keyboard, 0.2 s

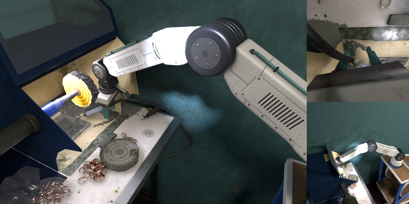R -185 584 760, -8 99 13, -28 10 -95, 52. Camera 629, 0 58 82, 100 0 0

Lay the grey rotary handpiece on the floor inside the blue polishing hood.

> z32
